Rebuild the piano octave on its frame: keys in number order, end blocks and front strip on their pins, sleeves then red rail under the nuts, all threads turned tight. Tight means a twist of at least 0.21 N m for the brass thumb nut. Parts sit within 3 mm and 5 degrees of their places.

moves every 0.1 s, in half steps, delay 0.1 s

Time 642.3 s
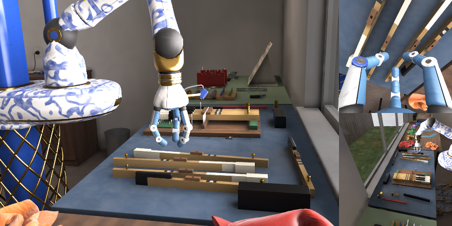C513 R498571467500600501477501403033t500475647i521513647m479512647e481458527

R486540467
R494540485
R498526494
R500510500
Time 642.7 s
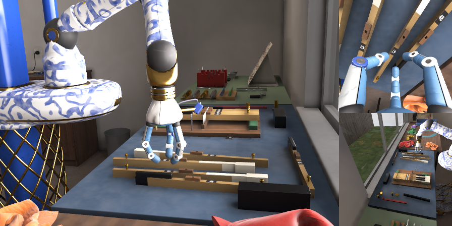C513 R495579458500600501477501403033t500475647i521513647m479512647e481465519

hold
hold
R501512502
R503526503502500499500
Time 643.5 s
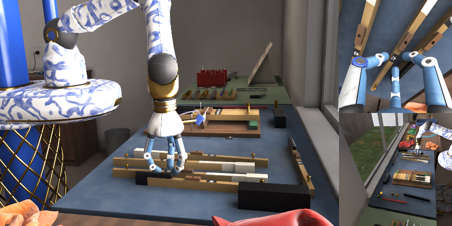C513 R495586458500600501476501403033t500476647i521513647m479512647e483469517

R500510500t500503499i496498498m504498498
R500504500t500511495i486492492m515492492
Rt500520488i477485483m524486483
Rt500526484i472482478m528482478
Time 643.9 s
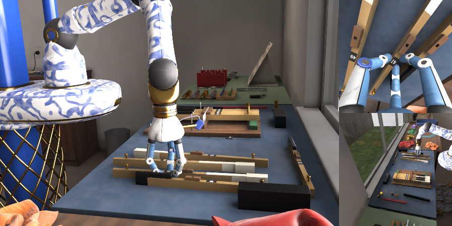C513 R495589458500600501476501403016t500483646i513508645m487508645e483471516

Rt500526484i480484484m519484484
Rt500525485i478484482m521484482
hold
hold
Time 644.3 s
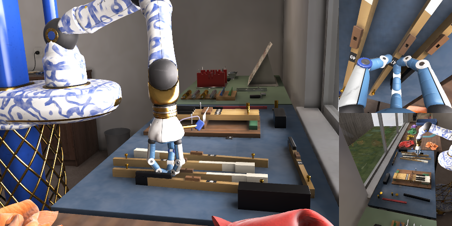C513 R495589458500600501476501403006t500484645i505507642m495507642e483471516

R500482500i479484481
R501460502
R500430504500498500500
R504408509500492500500
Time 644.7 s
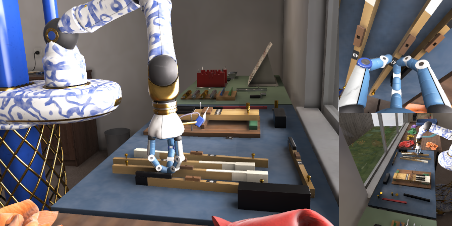C513 R495586458501600501477501403006t500484645i505507642m495507642e483469518

R512404528500478500500
R521416550500460500500
R530448576500442500500
R536478591498428501500e488460559
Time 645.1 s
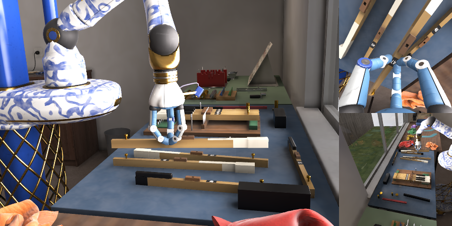C513 R498567464501600500492500400006t500484645i505507642m495507642e478455526

R541494598498422501500e490470558
R542500602498420501500e487472551
R542500602500420500500e486474545
R541500600499420498500e485478543
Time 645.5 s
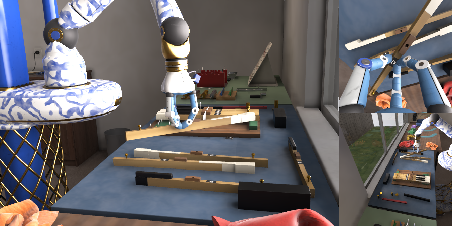C513 R505564484501600499545499411006t500484645i505507642m495507642e475447538

R541500600497420499500e487482542
R540500600498422501500
R541498600498422501500
R541498600497420499500
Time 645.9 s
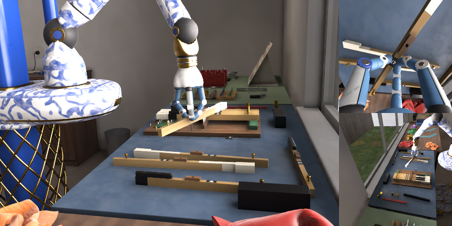C513 R514564505503600498587497451006t500484645i505507642m495507642e472443547

R541498600496420500500
R540500602496422502500
R542500602496422502500
R541500600496422502500
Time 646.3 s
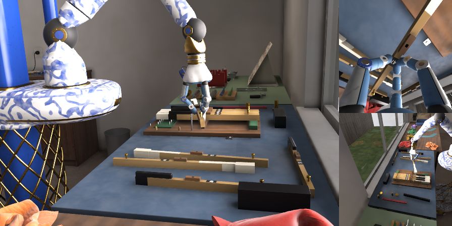C513 R522564527504600497600497507006t500484645i505507642m495507642e471442554

R540500600496420500500
R540500600496420500500e503514538
R541498600496422502500
R541500600494422502500
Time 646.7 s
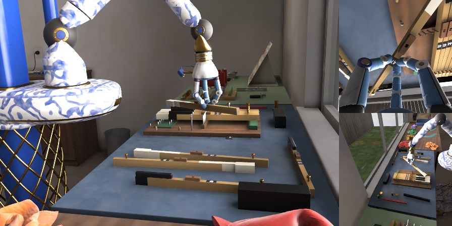C513 R531564548505600496579498561006t500484645i505507642m495507642e471444562

R538502592496426502500
R533506586496434502500
R523512562496452500500
R514516540497470499500
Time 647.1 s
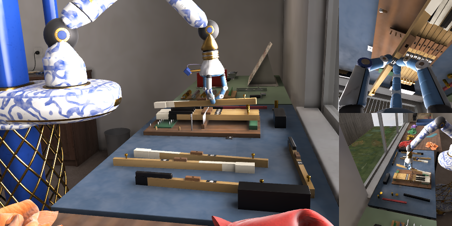C513 R538565568505600496537502593006t500484645i505507642m495507642e473449568

R508512518500486500500
hold
hold
hold
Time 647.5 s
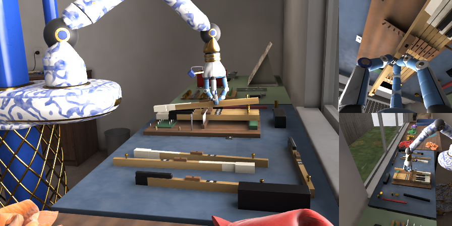C513 R541567573506600495523503597006t500484645i505507642m495507642e475452569

R499506498502498499500
R498512496504498500500
R497516497
R498514496
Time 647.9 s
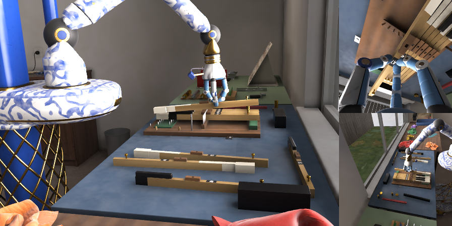C513 R540569573506600497522501597006t500484645i505507642m495507642e476452568

R500514500
R500514500
R500516500
R499518498501502502500
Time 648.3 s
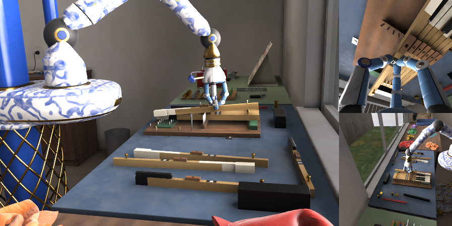C513 R540572573506600497522501597006t500484645i505507642m495507642e477454568

R500518500
R500516500500502504500
R500516500500500504500
R500516500502500504500
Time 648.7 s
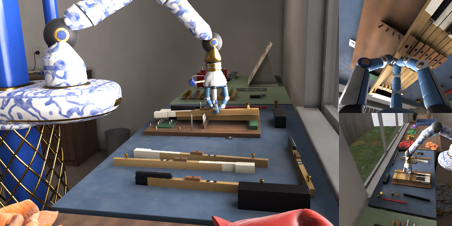C513 R541576572503600497524502597006t500484645i505507642m495507642e479457568

R500510500
hold
hold
R500496500t500519490i484487487m516487487
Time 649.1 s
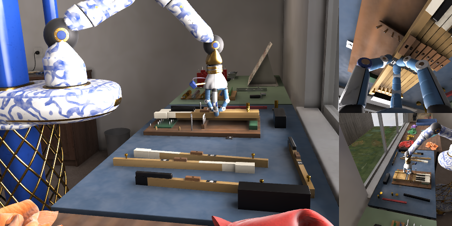C513 R541578573502600498523501597006t500484645i505507642m495507642e480459567

Rt500507497i494495496m506495496
R500496500t500499500i501500500m499500500
R499496498t500499500i501501500m499501500
Rt500499499i501501500m499501500
